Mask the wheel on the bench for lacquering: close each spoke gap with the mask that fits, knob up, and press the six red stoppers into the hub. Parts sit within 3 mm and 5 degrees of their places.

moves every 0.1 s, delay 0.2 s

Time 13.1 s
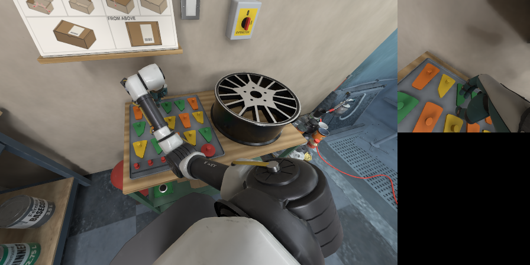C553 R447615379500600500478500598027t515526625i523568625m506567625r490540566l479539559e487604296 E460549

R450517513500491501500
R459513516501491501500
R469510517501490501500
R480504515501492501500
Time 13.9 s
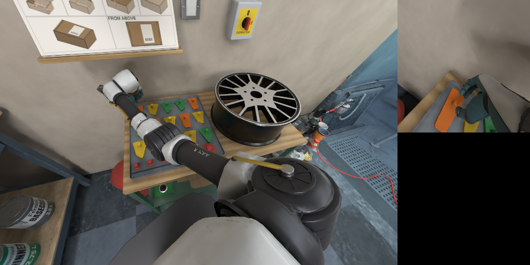C553 R418625389501600500459501591027t515526625i523568625m506567625r490540566l479539559e477585304 E460549

hold
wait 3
R501498499
hold
hold
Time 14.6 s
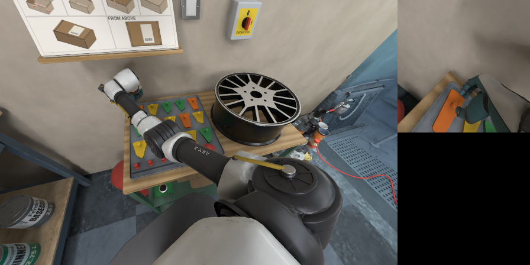C553 R419625389500600500459500591027t515526625i523568625m506567625r490540566l479539559e477585304 E460549

hold
R500502495t500506500i500497501m500495500
R500506491
R500512492t500506500i500495500m500495500
R500513495t500505500i500493500m500495500
R500513498t500505500i500494500m500495500
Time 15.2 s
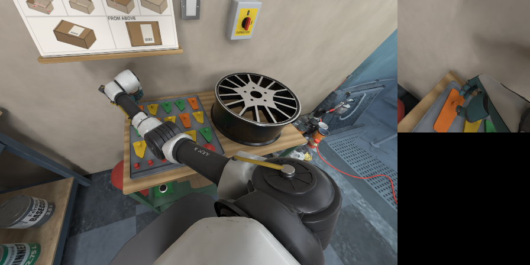C553 R419626388500600500459500591020t515530625i523566626m506564625r490540566l479539559e477586303 E460549

R500511498t500505500i500494500m500495500
R500507498t500502499i500498499m500499499
R500503498t501507497i500497498m500498498
R500501498t501511496i499495498m500496498r500500497l500500498
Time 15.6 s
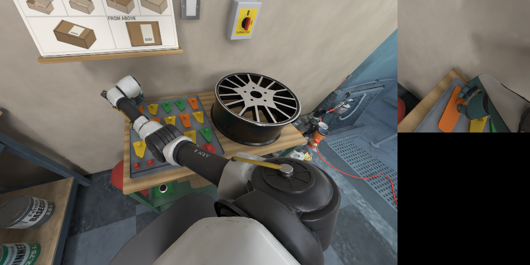C553 R418632388500600500459500591011t515534625i524560626m506559626r490540566l479539559e478588302 E460549

Rt501513496i499494498m500495498
Rr500500497l501500497
Rr500500497
Rl501501498
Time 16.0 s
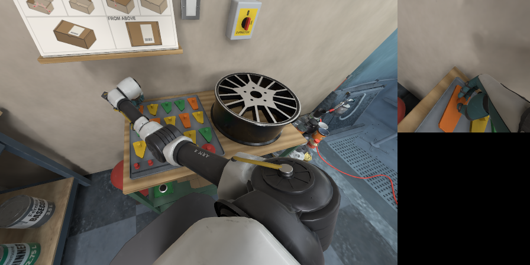C553 R418633388500600500459500591009t515535624i524559625m506559625r490540563l479539557e478588303 E460549

Rl501499499
Rl501499499
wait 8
R500489498
R501479498
R505470495501501500500
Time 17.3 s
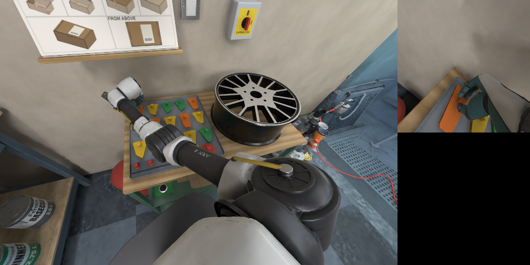C553 R418633388500600500459500591009t515535624i524559625m506559625r490540561l480539555e478588303 E460549

R512469489501503500500
R526473483500506500500
R538478481500507500500
R550480483500507500500
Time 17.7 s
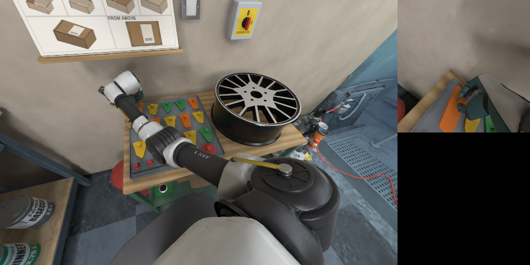C553 R421624386500600500461500592009t515535624i524559625m506559625r490540561l480539555e478590301 E460549

R556479486500507499500
R559478490500506499500
R561478493499505499500
R564477497499504499500
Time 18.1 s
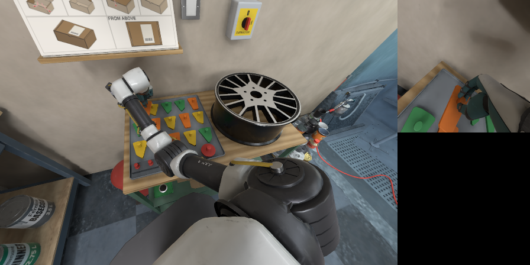C553 R438616380499600501469499595009t515535624i524559625m506559625r490540561l480539555e485602296 E460549

R565475500500503499500
R564474503500503500500
R563473506
R562472510499502499500
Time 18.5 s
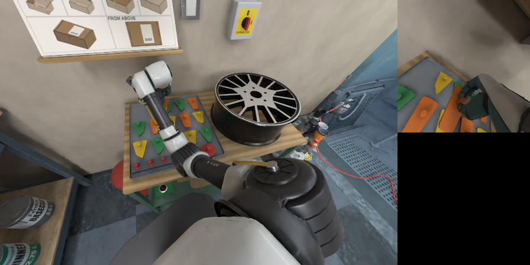C553 R462608378500600500475500597009t515535624i524559625m506559625r490540561l480539555e497609300 E460549

R559470514500502499500
R555468519500502500500
R551465524500502500500
R544459530
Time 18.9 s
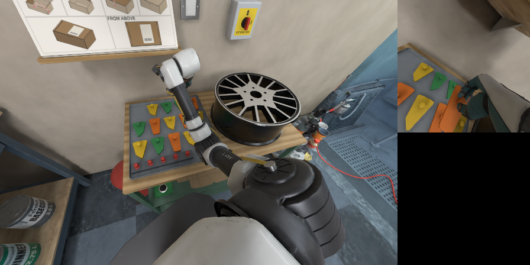C553 R488597383500600500478500598009t515535624i524559625m506559625r490540561l480539555e524606315 E460549

R536454534
R526450536500499500500
R519449536501496500500
R520449530501491500500
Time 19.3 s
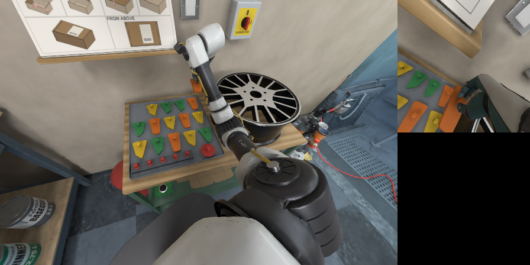C553 R503584394500600500479500598009t515535624i524559625m506559625r490540561l480539555e534595324 E460549

R527454524501486500500
R539471514501483500500
R549491506501482500500
R555509503501483500500
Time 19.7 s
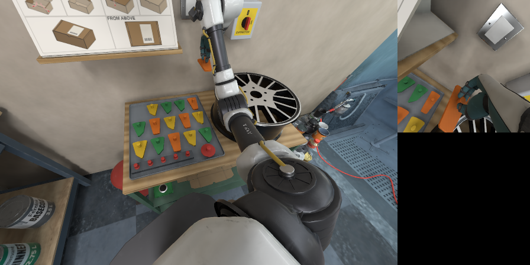C553 R514564408500600499466501594009t515535624i524559625m506559625r490540561l480539555e537573334 E460549

R555518504501484500500
R552527508500486500500
R550531513500487500500
R546532518500490501500
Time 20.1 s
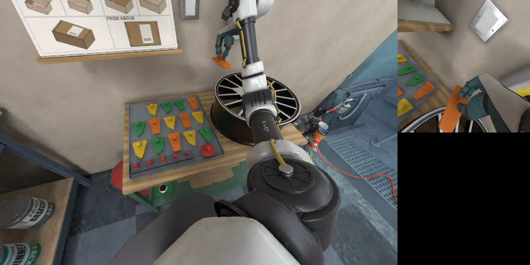C553 R532567410500600500448500585009t515535624i524559625m506559625r490540561l480539555e556571332 E460549

R542532520501492501500
R532529518501494500500
R522525514501495499500
R510521507
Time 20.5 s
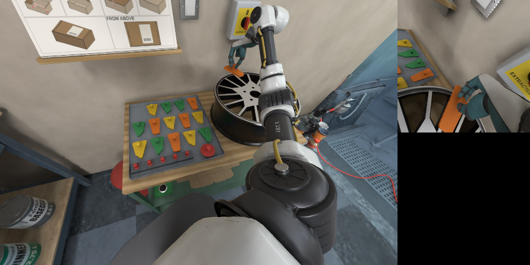C553 R552581418499600500435500576009t515535624i524559625m506559625r490540561l480539555e564567330 E460549

R503519500
R500512497
hold
hold
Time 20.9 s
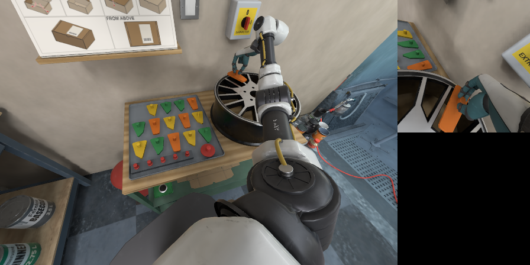C553 R557589421500600500432500574009t515535624i524559625m506559625r490540561l480539555e563567330 E460549

hold
hold
hold
R499498496
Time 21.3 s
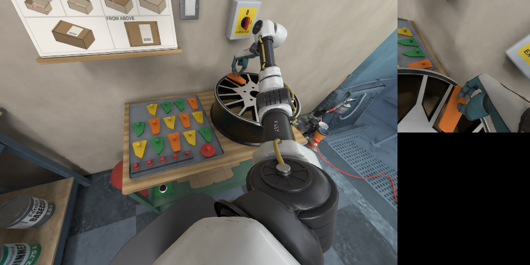C553 R557591421500600500432500574009t515535624i524559625m506559625r490540561l480539555e563568330 E460549

R498498496
hold
hold
hold
R501499495500501500500
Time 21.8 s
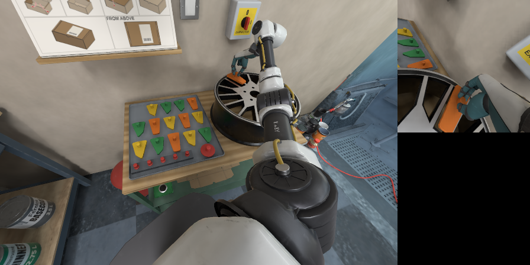C553 R556591421500600500433500574009t515535624i524559625m506559625r490540561l480539555e564568329 E460549

R501501493
R501502493499501500500
R500502496
R499502498
R499502498
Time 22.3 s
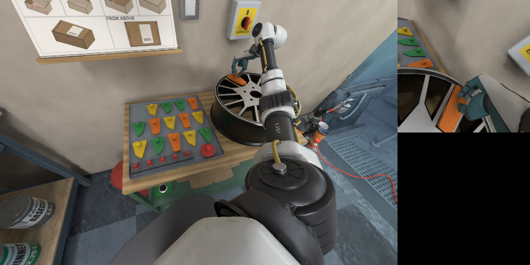C553 R556592420500600500433500575009t515535624i524559625m506559625r490540561l480539555e566569328 E460549

R500502498
R500502497
R500504497
R500505497
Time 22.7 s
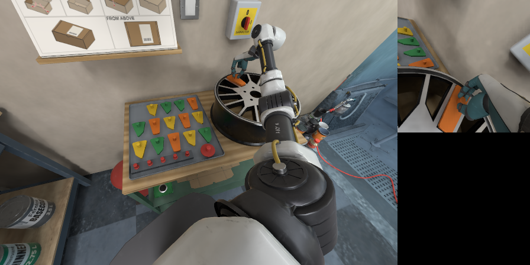C553 R556594420500600499433501575009t515535624i524559625m506559625r490540561l480539555e566570328 E460549

R500503498
hold
hold
R499498497
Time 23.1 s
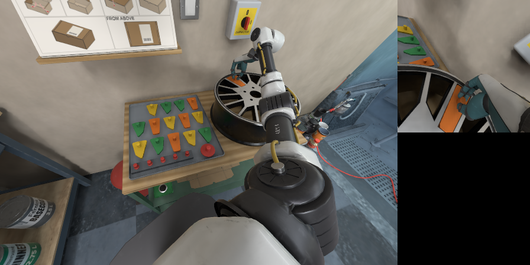C553 R556596420500600499433501575009t515535624i524559625m506559625r490540561l480539555e567571327 E460549

hold
hold
Rt500506498i499497499m500498499l500499500
Rt500501500i500499500m500499500l500500501
Rt500498500i500502500m500502500l500501500
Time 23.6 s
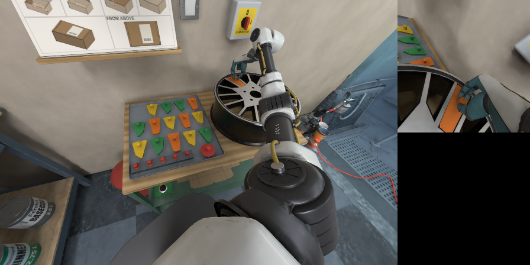C553 R556596420500600499433501575009t515535624i524559625m506559625r490540561l480539555e567571327 E460549

Rt500496500i500504500m500504500l500501500
Rt500492500i500508500m500508500r500500501l500500501
Rt500493500m500507500r500500502l500500502
Rm500504500r500501503
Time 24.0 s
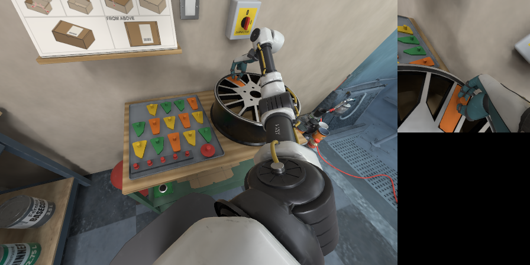C553 R556596420500600499433501575014t515533624i524561625m506561625r490540561l479539555e567571327 E460549

Rt500499500r500501503l500500502
Rr500500502
R500497497r500500502l500500502
R500491497r500500502
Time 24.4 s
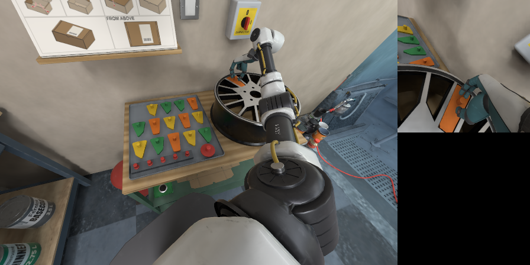C553 R556596420500600499433501575027t515526624i524568626m506568625r490541564l478539557e567571327 E460549

R500481497
R496474492501497500500l501500501
R490471483501492500500
R480473476500485500500
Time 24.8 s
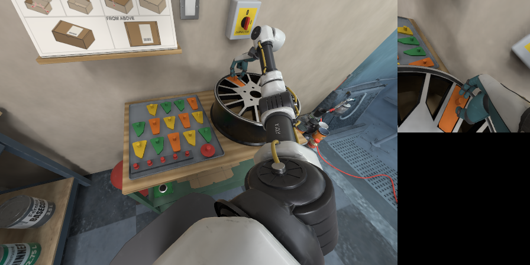C553 R556593420500600499433501575027t515526625i524568626m506568625r490540566l478539559e566570328 E460549

R468476473500478500500
R454482477500474501500
R444488485500473500500
R438497495499476500500
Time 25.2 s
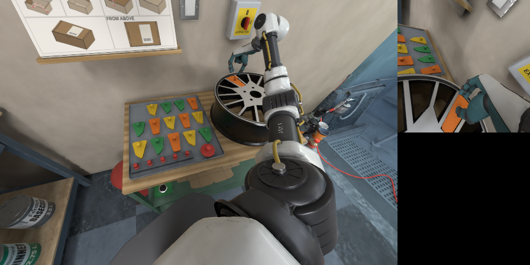C553 R549584413500600500421500562026t515526625i524568626m506568625r490540566l479539560e568568328 E460549

R435506503499479500500
R437518508500485500500
R441528511
R448539511500501500500
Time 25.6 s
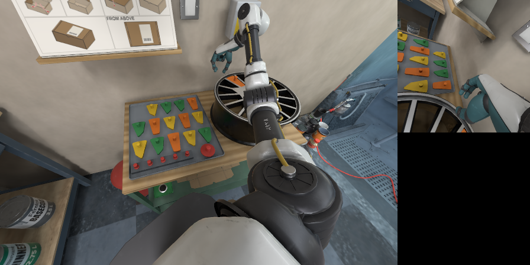C553 R527582410500600500406500533026t515526625i524568626m506568625r490540566l479539560e550568334 E460549

R454546511500508500500
R462550509500515500500
R469550506501522500500
R477545503501526500500
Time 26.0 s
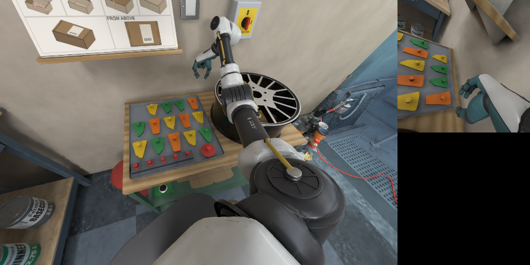C553 R504599416500600499405501532026t515526625i524568626m506568625r490540566l479539560e531573334 E460549

R484538499501528500500
R489530497501529500500
R492524495501529500500
R494518494501527500500
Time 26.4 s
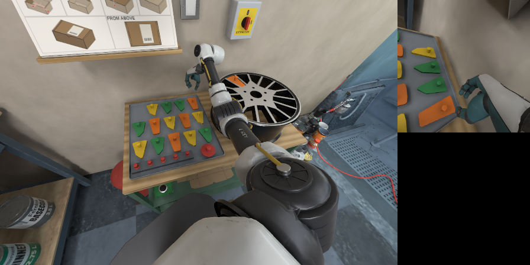C553 R496615417500600499419501558026t515526625i524568626m506568625r490540566l479539560e530586329 E460549

R496513493500524500500
R498507494500520500500
R499504495500515500500
R499500496501510500500
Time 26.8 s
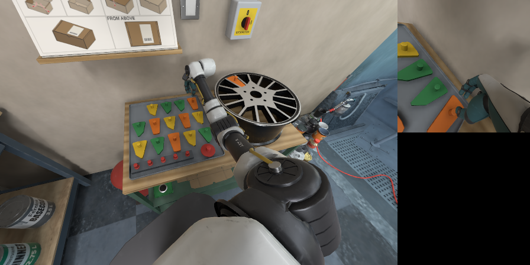C553 R493624415500600500448500586026t515526625i524568626m506568625r490540566l479539560e528598322 E460549

hold
hold
hold
hold
